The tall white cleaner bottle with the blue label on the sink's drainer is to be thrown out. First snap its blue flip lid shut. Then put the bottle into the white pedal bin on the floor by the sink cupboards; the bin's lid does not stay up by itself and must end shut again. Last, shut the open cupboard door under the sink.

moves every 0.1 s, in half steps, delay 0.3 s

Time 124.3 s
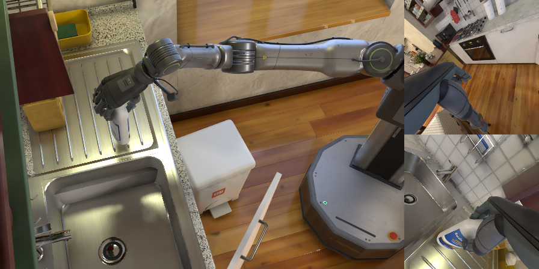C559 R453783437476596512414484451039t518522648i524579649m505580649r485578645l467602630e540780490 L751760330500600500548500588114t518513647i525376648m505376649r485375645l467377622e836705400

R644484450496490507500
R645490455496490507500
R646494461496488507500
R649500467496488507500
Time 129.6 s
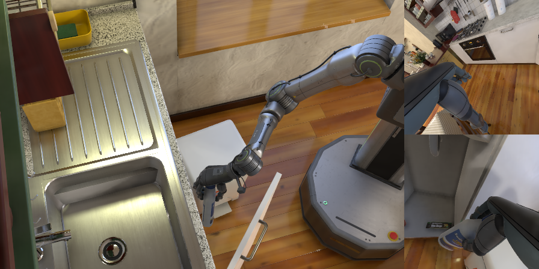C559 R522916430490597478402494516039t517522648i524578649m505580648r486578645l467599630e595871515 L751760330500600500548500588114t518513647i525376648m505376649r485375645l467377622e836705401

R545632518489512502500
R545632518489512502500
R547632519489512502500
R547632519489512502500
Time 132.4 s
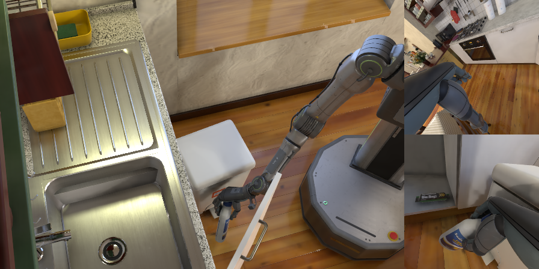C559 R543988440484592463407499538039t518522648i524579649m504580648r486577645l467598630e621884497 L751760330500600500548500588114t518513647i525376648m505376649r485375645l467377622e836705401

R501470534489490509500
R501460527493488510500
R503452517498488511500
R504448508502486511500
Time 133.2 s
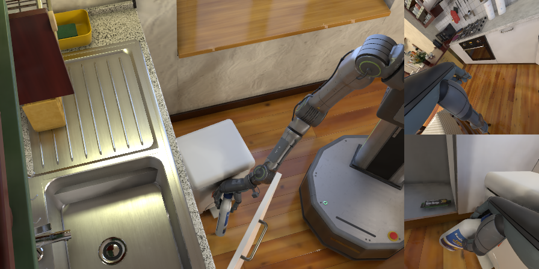C559 R543981445481588457405494530039t518522648i524579649m504580648r486577645l467598630e625884510 L751760330500600500548500588114t518513647i525376648m505376649r485375645l467377622e836705401

R501418513497478501500
R498416521496482495500
R495414526497486491500
R492408533498492484500
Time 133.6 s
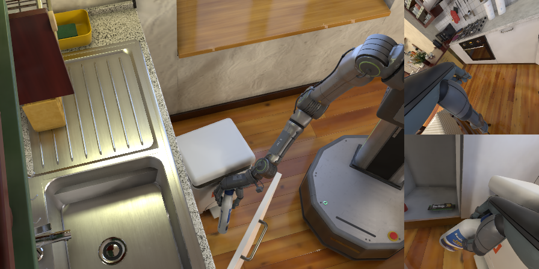C559 R544972446482588455403490520039t518522648i524579649m504580648r486577645l467598630e627882519 L751760330500600500548500588114t518513647i525376648m505376649r485375645l467377622e835705401

R491404535498494482500
R490408537499496480500
R490418537499496480500
R492434531499496483500
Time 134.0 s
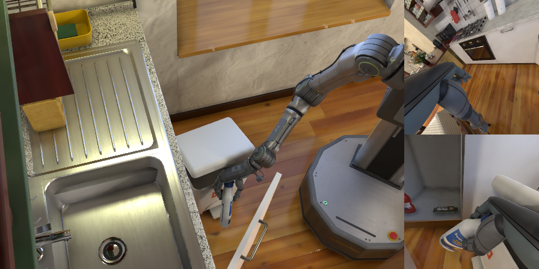C559 R544959449488588454401493513039t518522648i524579649m504580648r486577645l467598630e625878532 L751760330500600500548500588114t518513647i525376648m505376649r485375645l467377622e836705401

R494450523
R497468512500498493500
hold
R499490504
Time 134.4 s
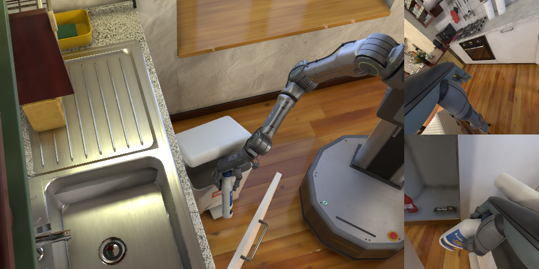C559 R542947455498589454401503511039t518522648i524579649m504580648r486577645l467598630e618871543 L751760330500600500548500588114t518513647i525376648m505376649r485375645l467377622e836705401

hold
hold
hold
R502494501498500499500
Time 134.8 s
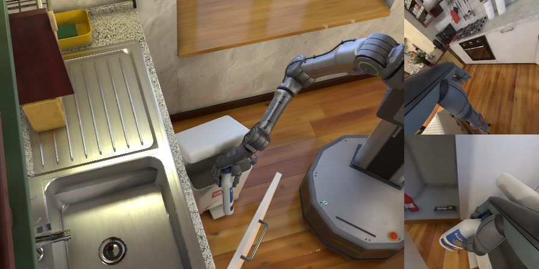C559 R542943456501589454401506511039t518522648i524579649m504580648r486577645l467598630e615868546 L751760330500600500548500588114t518513647i525376648m505376649r485375645l467377622e835705401

hold
R503494502
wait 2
R498488506499500497500
R497480512499500494500
R490466522499500490500
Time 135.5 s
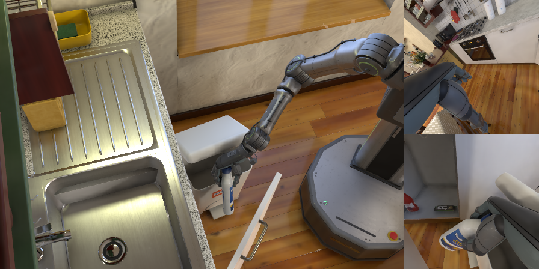C559 R542943457501589454401507511039t518522648i524579649m504580648r486577645l467598630e615868546 L751760330500600500548500588114t518513647i525376648m505376649r485375645l467377622e835705401

R488452533499498487500
R483438547501498481500
R481428557501498474500
R476422568504496469500
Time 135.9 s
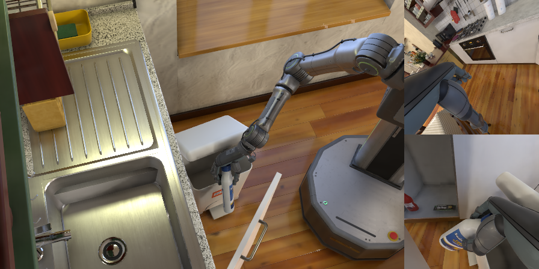C559 R541941458504589454401510511039t518522648i524579649m504580648r486577645l467598630e613866548 L751760330500600500548500588114t518513647i525376648m505376649r485375645l467377622e835705401

R474418572508496467500
R474430574518494466500
R478444569527490467500
R482466560535488473500
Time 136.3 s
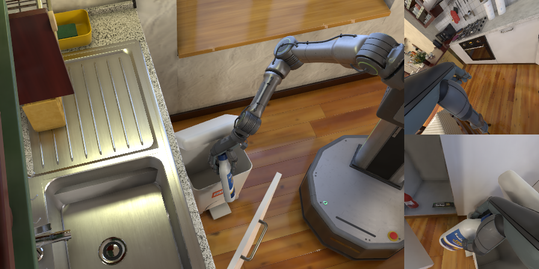C559 R539932466514588455403520510039t518522648i524579649m504580648r486577645l467598630e602854557 L751760330500600500548500588114t518513647i525376648m505376649r485375645l467377622e835705401

R487486549542484480500
R492500538546484485500
R494508530548484489500
R497512527549484492500t500530492m501491497r500495498
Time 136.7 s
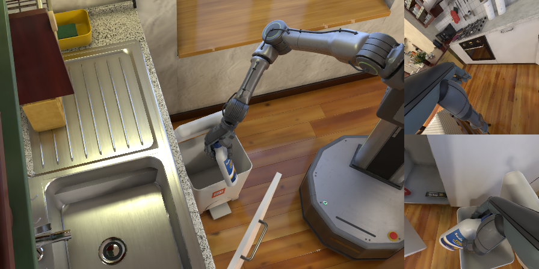C559 R536924478532590469407537510039t518522648i524579649m504580648r486577645l467598630e588837561 L751760330500600500548500588114t518513647i525376648m505376649r485375645l467377622e835705401

R497518527549484494500
R498536532548486496500
R497554537545490501500
R496574543539494507500
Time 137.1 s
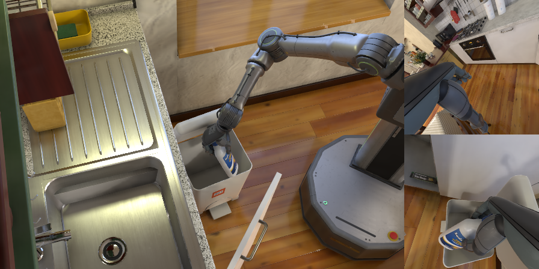C559 R535926484538592492409539512039t518522648i524579649m504580648r486577645l467598630e584840555 L751760330500600500548500588114t518513647i525376648m505376649r485375645l467377622e835705401

R498586547534496511500
R496590553526496515500
R497590555519494518500
R496590557512494522500
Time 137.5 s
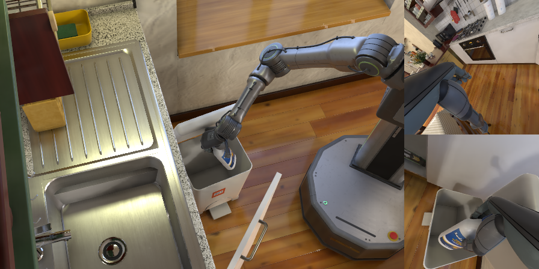C559 R535934490538591517408536515039t519522648i524579649m505580648r485577644l467598630e587851545 L751760330500600500548500588114t518513647i525376648m505376649r485375645l467377622e836705401

R498592557507492522500
R501594553499490519500
R501598546493488514500
R504602534489486509500t498530492r500496499
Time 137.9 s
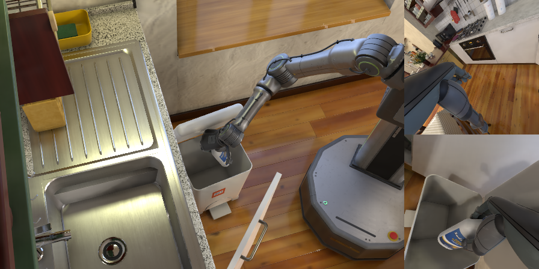C559 R533951500529591530405525517039t519522648i524579649m505580648r485577644l467598630e595861540 L751760330500600500548500588114t518513647i525376648m505376649r485375645l467377622e836705401

R507604522487486506500
R512604508486486503500
R516604498484488502500
R514604497483488501500
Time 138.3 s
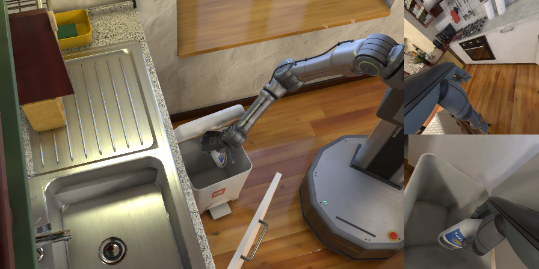C559 R533967507520594529402518510039t519522648i524579649m505580648r485577644l467598630e602866539 L751760330500600500548500588114t518513647i525376648m505376649r485375645l467377622e836705401

R513600499479486498500
R512588503478486497500
R514574507476486496500
R514552507478490500500
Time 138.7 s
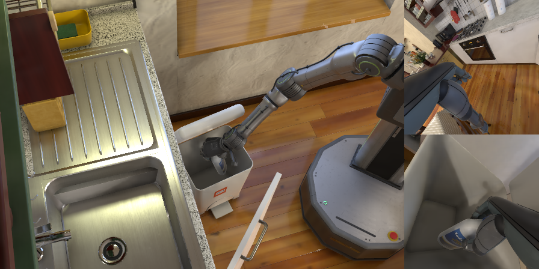C559 R534982507519596523402518503039t518522648i524579649m505580649r485577645l467598630e605871531 L751760330500600500548500588114t518513647i525376648m505376649r485375645l467377622e835705401

R513532506482492502500
R508516506486494503500
R506506506
hold
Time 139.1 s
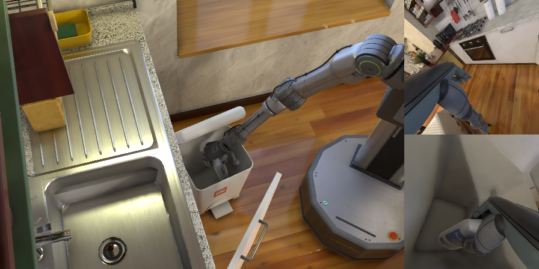C559 R537997507519598511402520492039t518522648i524579649m505580649r485577644l467598630e603873522 L751760330500600500548500588114t518513647i525376648m505376649r485375645l467377622e836705401

hold
hold
hold
R500498500t499523495i500488497m500493498r500496499
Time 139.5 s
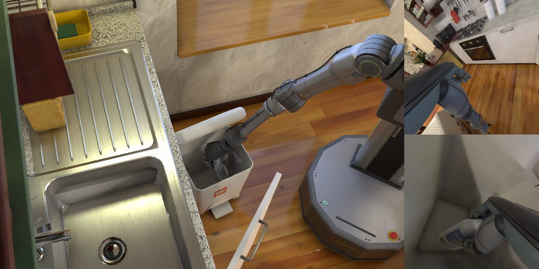C559 R538999508518598507402518489039t518522648i524579649m505580649r485577644l467598630e603874520 L751760330500600500548500588114t518513647i525376648m505376649r485375645l467377622e836705401

Rt499508499i500496499m500498499r500499500
R500496500t500499500i500501500m500501500r500501500
Rl500501500
Rt500499500i500501500m500501500r500501500l500502500
Rr500502500l500502500
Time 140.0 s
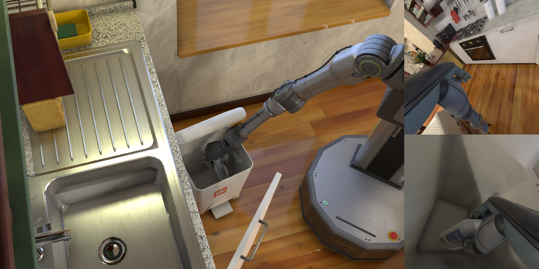C559 R538999508518598507402519489041t518521648i525579650m505580649r485578645l467598630e603874519 L751760330500600500548500588114t518513647i525376648m505376649r485375645l467377622e835705401

Rt500497500i500506500m500506500r500507500l500504500
Rt501495500i500511500m500510500r500512500l501504500
Rt501493500i500513500m500512501r501512500l501506499
Rt500490500i500513500m500512501r500513500l501507498
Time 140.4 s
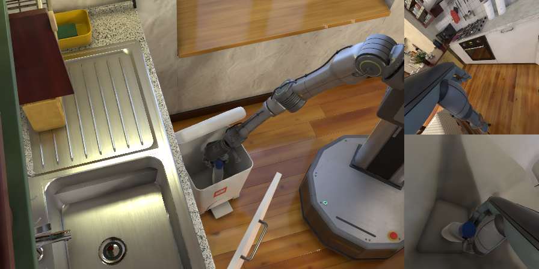C559 R538999508518598507402519489043t517520648i525581650m505582649r485579645l467601630e603874519 L751760330500600500548500588114t518513647i525376648m505376649r485375645l467377622e835705401

Rt500488499i500510499m500510500r500512500l499511496
Rt500493500l499508497
Rt500499500i500503500l500503499
Rt500504500
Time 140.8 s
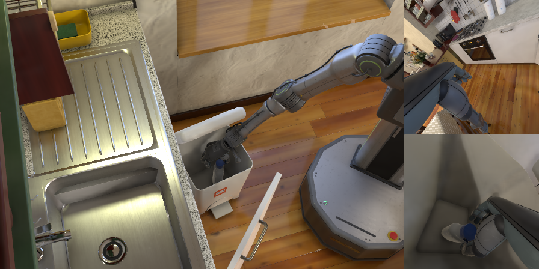C559 R538999508518598507402519489067t518511648i525596650m505596650r485594645l468609629e603874519 L751760330500600500548500588114t518513647i525376648m505376649r485375645l467377622e835705401

Rt500505500l500498501
R499494497l500498501
R498486492l500498501
R496472485500498500500l500498501
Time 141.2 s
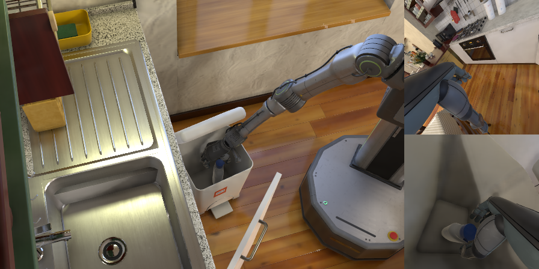C559 R538999508518598507402519489074t518508648i525601649m505600649r485601645l467614627e603874519 L751760330500600500548500588114t518513647i525376648m505376649r485375645l467377622e835705401

R494458477501498498500l500497501
R492438468503498499500
R491420460504500501500l500498501
R491404456505500503500l500498501
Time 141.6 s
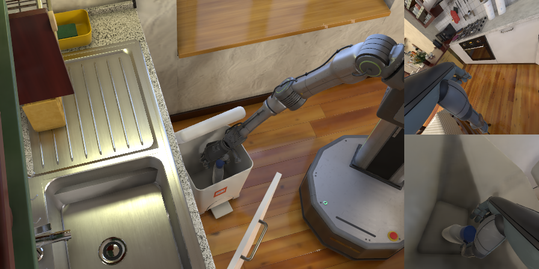C559 R537998506518598507402519489072t518510648i525601649m505600649r485601645l467612628e603874522 L751760330500600500548500588114t518513647i525376648m505376649r485375645l467377622e835705401

R492394451505500503500l500497501
R492388451l500497501
R492388451501498503500
R492386451l500499500
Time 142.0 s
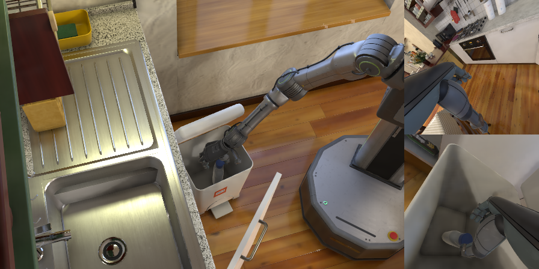C559 R536987501518598510402519489072t518511648i525601649m505600649r485601645l467609629e606871531 L751760330500600500548500588114t518513647i525376648m505376649r485375645l467377622e835705401

R494390448497496501500l500497500
R496398437497494498500l500498500
R501412423496492495500
R509432407497488493500
